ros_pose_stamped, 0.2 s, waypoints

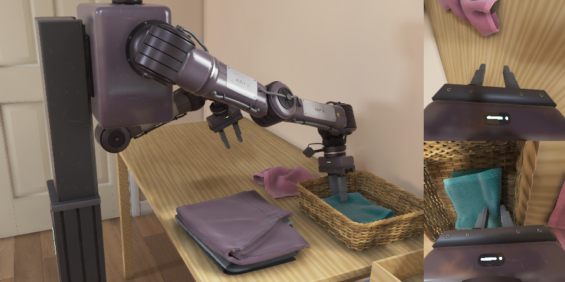R 628 -145 42, 0 -31 -95, 0 95 -31, 26. L 451 211 124, 37 0 -93, -93 0 -37, 40. Base. Camera -202 -1073 623, 38 86 -33, 91 -40 1
right_pose: {position: {x: 0.6277, y: -0.1449, z: 0.0422}, orientation: {x: -0.001, y: -0.987, z: 0.159, w: 0.002}}
right_gripper: {position: 0.0257}
left_pose: {position: {x: 0.4510, y: 0.2105, z: 0.1244}, orientation: {x: -0.695, y: 0.694, z: -0.133, w: 0.134}}
left_gripper: {position: 0.0400}
base: {forward: 0.0000, left: 0.0000, turn_left: 0.000}

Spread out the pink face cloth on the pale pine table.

right_pose: {position: {x: 0.6278, y: -0.1346, z: 0.0419}, orientation: {x: -0.001, y: -0.989, z: 0.146, w: -0.002}}
left_pose: {position: {x: 0.4511, y: 0.2101, z: 0.1245}, orientation: {x: -0.696, y: 0.694, z: -0.131, w: 0.132}}
base: {forward: -0.0001, left: 0.0004, turn_left: 0.000}
